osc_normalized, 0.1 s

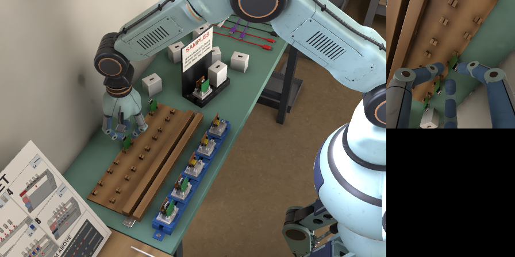R 564 63 75, 0 0 -100, 98 -21 0, 24, tips 0 -20 146, 17 10 146, -17 10 147. Base. Camera 215 805 1031, 15 -63 -76, -97 -23 0

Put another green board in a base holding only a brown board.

[0.003, -0.002, -0.015, 0.000, 0.000, 0.000, 0.66, 0.000, 0.000, 0.000, 0.000, 0.000, 0.000, 0.000, 0.000, 0.000, 0.000, 0.000, 0.000]
